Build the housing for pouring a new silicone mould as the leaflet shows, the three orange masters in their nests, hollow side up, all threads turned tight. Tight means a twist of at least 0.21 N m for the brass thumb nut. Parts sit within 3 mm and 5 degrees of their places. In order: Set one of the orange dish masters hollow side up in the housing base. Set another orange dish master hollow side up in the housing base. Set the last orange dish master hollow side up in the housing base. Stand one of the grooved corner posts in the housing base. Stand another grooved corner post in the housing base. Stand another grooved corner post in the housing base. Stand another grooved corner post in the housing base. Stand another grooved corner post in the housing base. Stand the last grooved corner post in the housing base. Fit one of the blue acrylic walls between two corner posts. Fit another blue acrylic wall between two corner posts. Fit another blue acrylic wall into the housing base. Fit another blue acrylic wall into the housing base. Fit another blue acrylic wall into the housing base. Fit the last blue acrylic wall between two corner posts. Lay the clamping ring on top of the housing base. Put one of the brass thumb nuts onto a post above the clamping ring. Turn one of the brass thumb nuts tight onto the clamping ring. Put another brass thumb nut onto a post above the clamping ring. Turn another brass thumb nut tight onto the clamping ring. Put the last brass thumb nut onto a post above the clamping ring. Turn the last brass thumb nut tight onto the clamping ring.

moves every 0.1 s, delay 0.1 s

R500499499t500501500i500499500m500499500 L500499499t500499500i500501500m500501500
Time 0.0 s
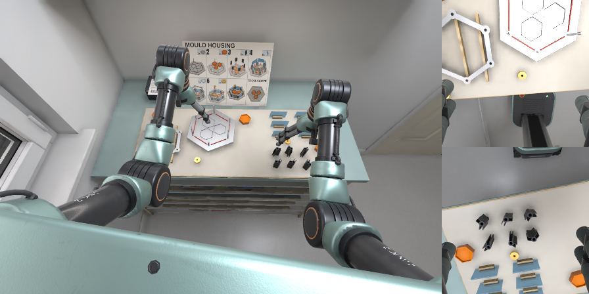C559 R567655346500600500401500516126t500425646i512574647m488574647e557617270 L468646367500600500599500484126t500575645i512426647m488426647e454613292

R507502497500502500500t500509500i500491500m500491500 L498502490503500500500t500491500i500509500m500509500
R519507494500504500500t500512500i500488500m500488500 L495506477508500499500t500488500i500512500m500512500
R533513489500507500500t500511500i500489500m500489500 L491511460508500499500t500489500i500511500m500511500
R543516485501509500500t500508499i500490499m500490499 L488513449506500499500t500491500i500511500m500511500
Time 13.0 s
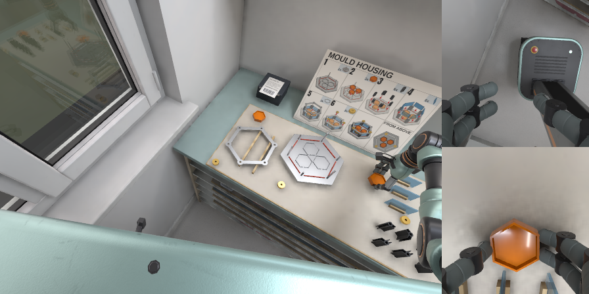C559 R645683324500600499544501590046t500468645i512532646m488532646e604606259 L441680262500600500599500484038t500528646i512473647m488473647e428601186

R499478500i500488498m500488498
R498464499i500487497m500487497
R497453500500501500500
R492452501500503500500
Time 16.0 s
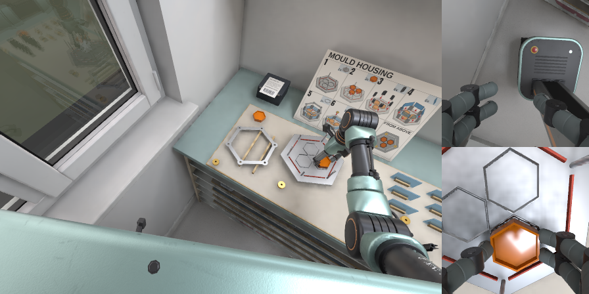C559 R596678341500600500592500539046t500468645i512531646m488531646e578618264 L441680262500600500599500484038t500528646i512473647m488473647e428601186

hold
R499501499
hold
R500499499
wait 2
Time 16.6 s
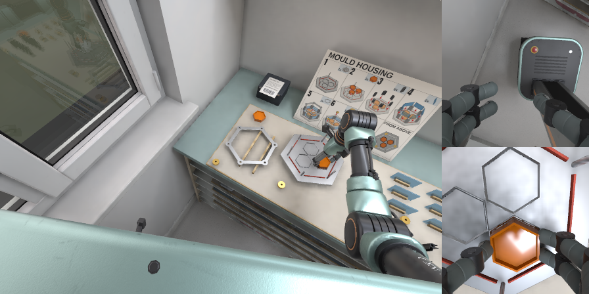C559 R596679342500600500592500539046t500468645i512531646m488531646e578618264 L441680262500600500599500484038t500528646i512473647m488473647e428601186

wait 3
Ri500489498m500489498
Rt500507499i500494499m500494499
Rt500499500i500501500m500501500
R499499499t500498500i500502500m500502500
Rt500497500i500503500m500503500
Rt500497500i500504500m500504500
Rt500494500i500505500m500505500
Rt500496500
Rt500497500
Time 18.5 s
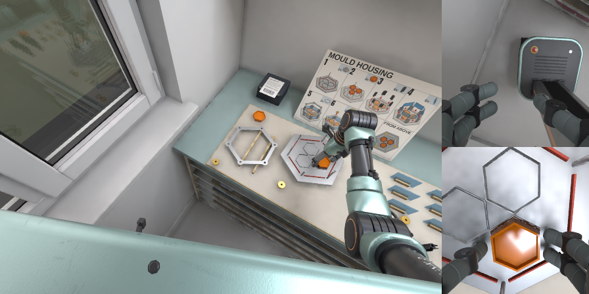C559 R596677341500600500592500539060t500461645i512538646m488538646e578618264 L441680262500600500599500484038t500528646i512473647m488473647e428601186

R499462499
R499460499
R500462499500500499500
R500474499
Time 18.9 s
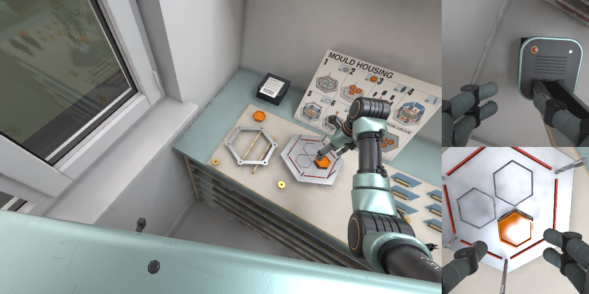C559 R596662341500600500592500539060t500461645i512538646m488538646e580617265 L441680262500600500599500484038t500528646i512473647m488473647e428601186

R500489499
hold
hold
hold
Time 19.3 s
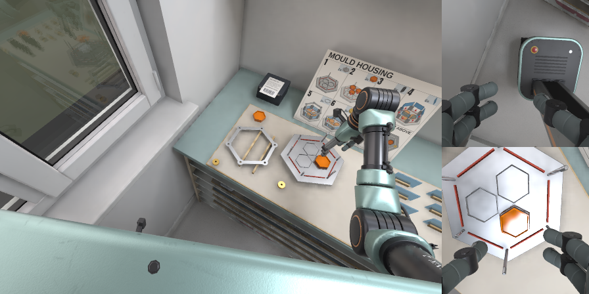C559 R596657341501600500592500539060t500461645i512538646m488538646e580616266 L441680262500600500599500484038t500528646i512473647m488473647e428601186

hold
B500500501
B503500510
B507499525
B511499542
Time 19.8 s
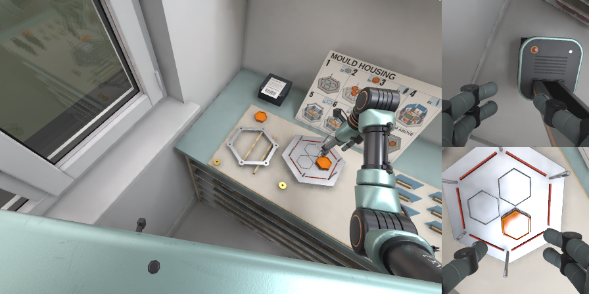C559 R596657342500600500592499539060t500461645i512538646m488538646e580616267 L441680262500600500599500484038t500528646i512473647m488473647e428601187

R499500501 B514499555
B517499566
B518499570
B517499569
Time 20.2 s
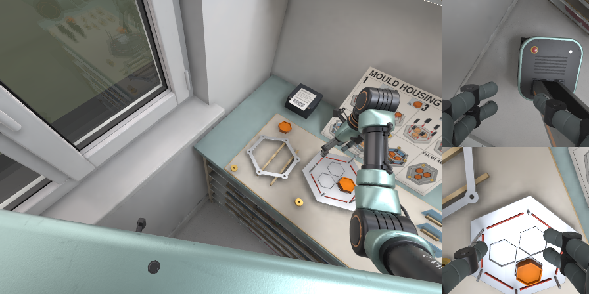C559 R596657341500600500592500539060t500461645i512538646m488538646e580616265 L441680262500600500599500484038t500528646i512473647m488473647e428601186

B516500564
B514499556
B510499542
B506499526
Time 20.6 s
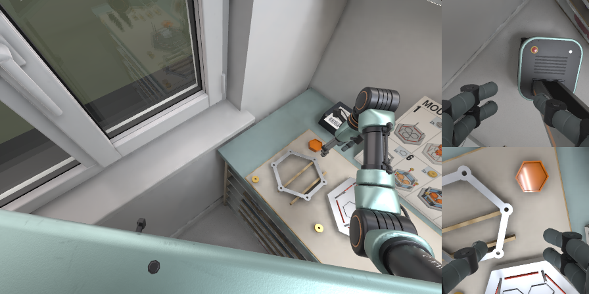C559 R596657341501600500592499539060t500461645i512538646m488538646e580616265 L441680261500600500599500484038t500528646i512473647m488473647e429601185

hold
hold
hold
hold
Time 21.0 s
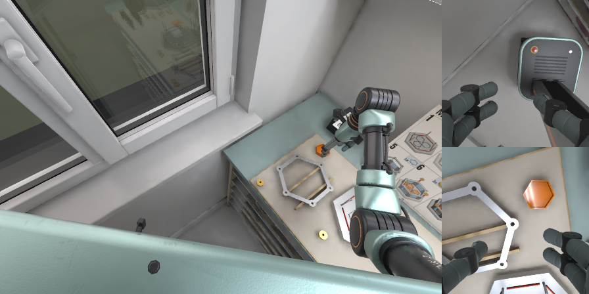C559 R596657341501600500592500539060t500461645i512538646m488538646e580616265 L441680262500600500599500484038t500528646i512473647m488473647e428601186

hold
hold
L500501499
Re501505501 L500505499e500505500
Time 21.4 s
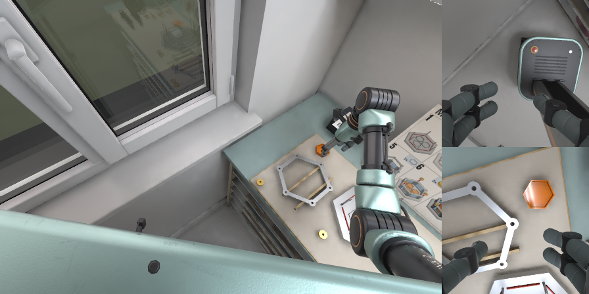C559 R596657341501600500592500539060t500461645i512538646m488538646e580616265 L441680262500600500599500484038t500528646i512473647m488473647e429601186

Re501508501 L499508498e499509500
L499507499e499509500
hold
hold
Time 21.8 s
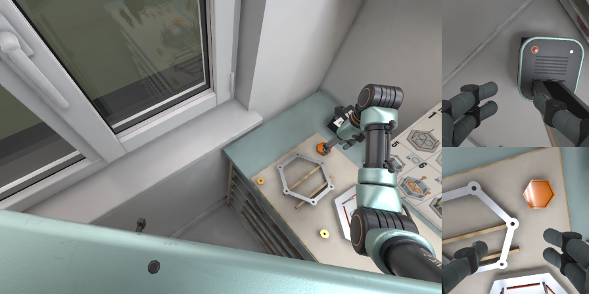C559 R596654341500600500592500539060t500461645i512538646m488538646e580616266 L441680262500600500599500484038t500528646i512473647m488473647e428601186

hold
hold
R503506505500495500500t500499500i500501500m500501500
R506514513500489500500
R509522521500484500500
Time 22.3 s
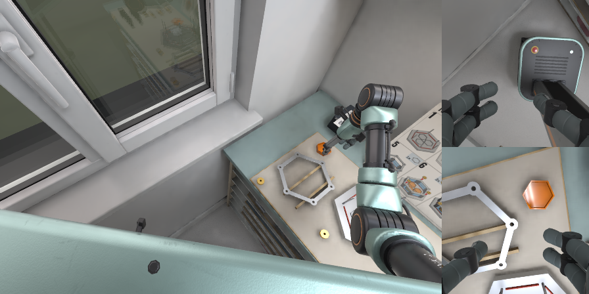C559 R597656343500600500590500543061t500461645i512538646m488538646e580615268 L441680262500600500599500484038t500528646i512473647m488473647e428601186

R511527526500480500500
R512527526500480500500
R512525524501481500500
R509519518501485500500
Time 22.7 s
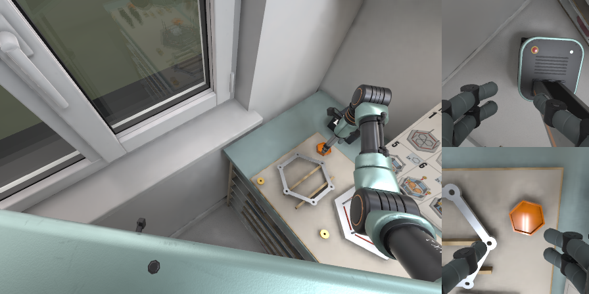C559 R602668354500600499575501566061t500460645i512539646m488539646e580607279 L441680262500600500599500484038t500528646i512473647m488473647e428601186

R505512511501490500500
R502505505501495500500
hold
hold
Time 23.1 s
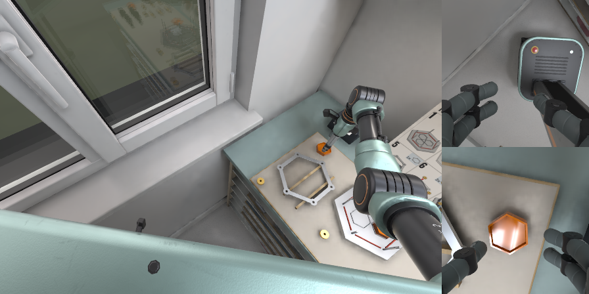C559 R604673358500600500566500576061t500460645i512539646m488539646e581602283 L441680261500600500599500484038t500528646i512473647m488473647e428601186

hold
R496506496
R493513493
R494517494
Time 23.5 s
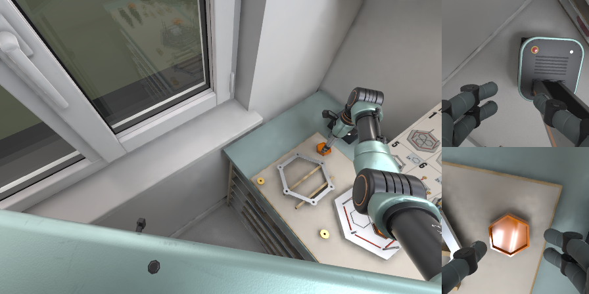C559 R602675357500600500566500575061t500460645i512539646m488539646e580604282 L441680262500600500599500484038t500528646i512473647m488473647e428601186

R497516497500500499500
R499510499
hold
hold
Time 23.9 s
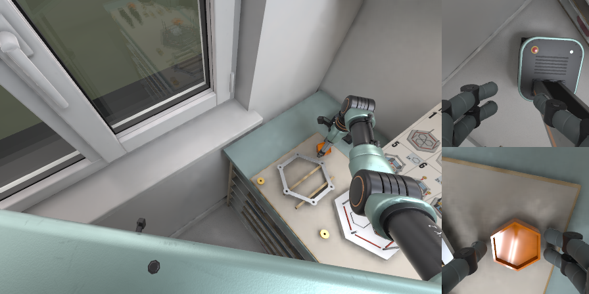C559 R602680357501600500566500575061t500460645i512539646m488539646e579604282 L441680262500600500599500484038t500528646i512473647m488473647e428601186

hold
Rt500504500i500496500m500496500
Rt500505500i500495500m500495500
Rt500505500
Rt500505500i500495500m500495500
Rt500505500i500495500m500495500
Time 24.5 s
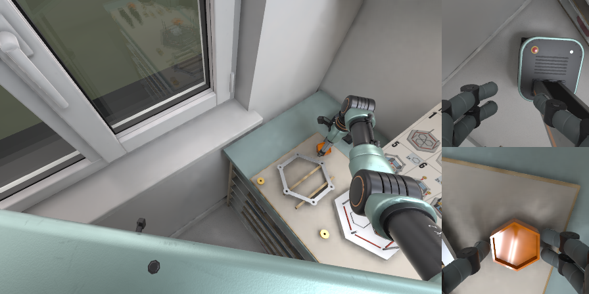C559 R602680357500600500566500575053t500465645i512535646m488535646e579604282 L441680262500600500599500484038t500528646i512473647m488473647e428601186

Rt500505500i500495500m500495500
Rt500501500i500500501m500500501
Rt500506499i500496500m500496500
Rt500512497i500492498m500492498
Rt500516496i500488497m500488497
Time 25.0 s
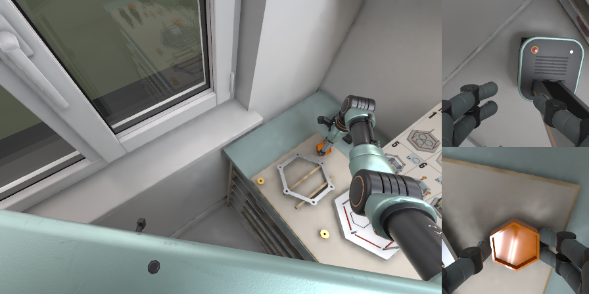C559 R602680357501600500566500575048t500467646i512532647m488532647e579604283 L441680262500600500599500484038t500528646i512473647m488473647e428601186

R500497499m500488497
R500484499t500516496i500487497m500487497
R500469499500499500500
R500454496500497500500
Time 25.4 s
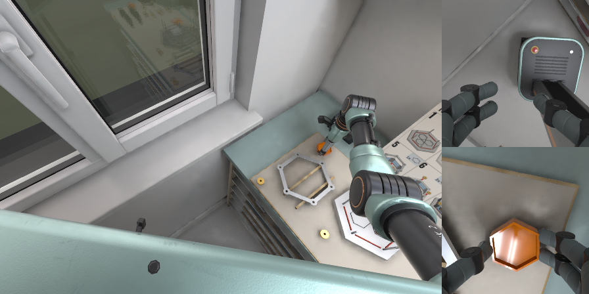C559 R602676357501600500566500575046t500468645i512531646m488531646e579605281 L441680261500600500599500484038t500528646i512473647m488473647e428601185

R501446491500493500500i500488498m500488498
R503451483500485500500
R504462475500477500500
R505479467500470500500
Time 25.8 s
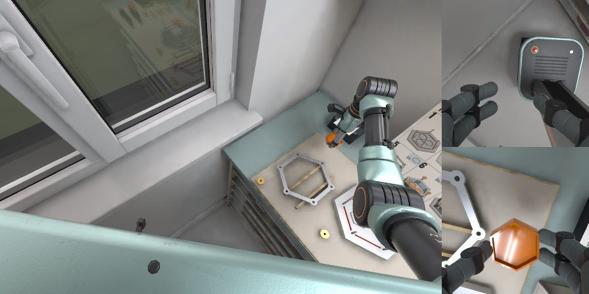C559 R603656352501600501553499585046t500468645i512531646m488531646e583609274 L441680262500600500599500484038t500528646i512473647m488473647e428601186

R506491462499465500500
R507499461499463500500
R507499460499462500500
R507500460500462501500
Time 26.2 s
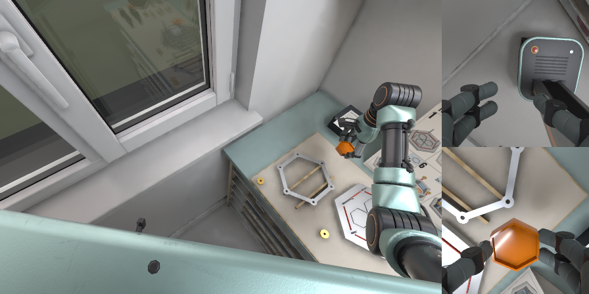C559 R605653339501600501512499599046t500468645i512531647m488531647e588614263 L441680262500600500599500484038t500528646i512473647m488473647e428601186

R507499460500462501500
R506499460500462500500
R506499460499462500500
R506500460499463500500
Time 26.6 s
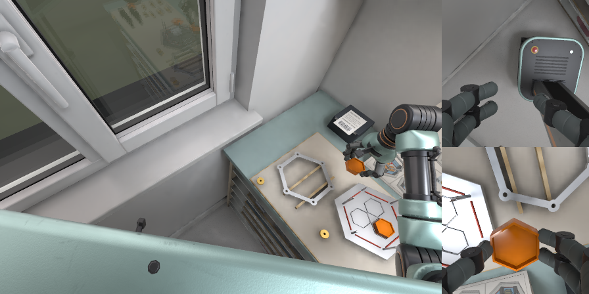C559 R608653320500600501451499587046t500468645i512531647m488531647e600615241 L441680262500600500599500484038t500528646i512473647m488473647e428601186

R507499460500463500500
R507499460500462500500
R507499460500462500500
R507500463500465500500
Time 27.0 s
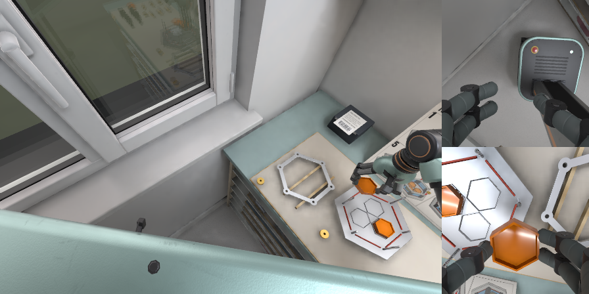C559 R611653303500600501413500549046t500468645i512531647m488531647e616603222 L441680262500600500599500484038t500528646i512473647m488473647e428601186

R506502465500466500500
R503511473499473501500
R502521480499481501500
R502531490500491500500
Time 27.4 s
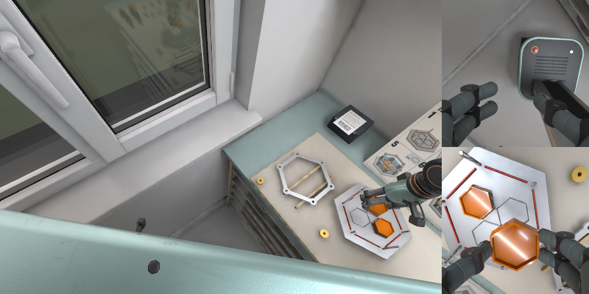C559 R613655291500600501400500509046t500468645i512531647m488531647e626587213 L441680262500600500599500484038t500528646i512473647m488473647e428601186

R500537497
R498535500500500500500
R499524500
R499512500
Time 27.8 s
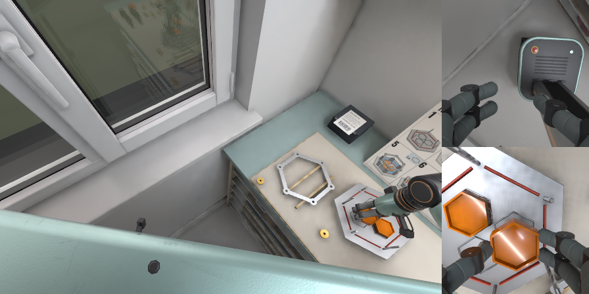C559 R614671289499600501400499501046t500468645i512531647m488531647e616600210 L441680262500600500599500484038t500528646i512473647m488473647e428601186

R499504500
hold
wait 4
R500499501
hold
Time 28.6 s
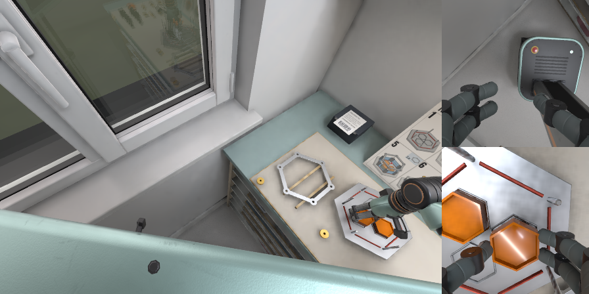C559 R614673289499600501400499501046t500468645i512531647m488531647e615602210 L441680262500600500599500484038t500528646i512473647m488473647e428601186

hold
hold
R499500500
R498502500500499500500
R498504500
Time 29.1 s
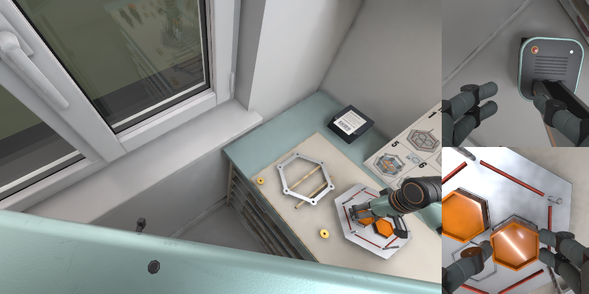C559 R614673289499600501400499501046t500468645i512531647m488531647e614603210 L441680262500600500599500484038t500528646i512473647m488473647e428601186

R499505500
R500504500
R499502500
R499501500
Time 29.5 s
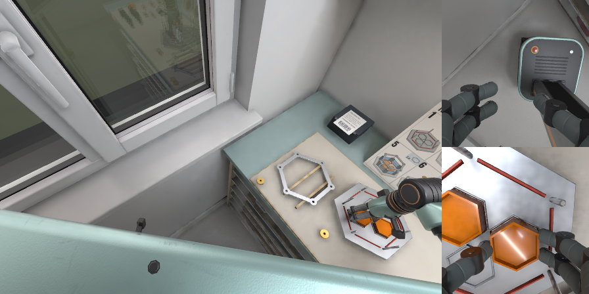C559 R614676289499600501400499500046t500468645i512531647m488531647e613604210 L441680262500600500599500484038t500528646i512473647m488473647e428601186

R499501500
R500501500
R500501500
hold
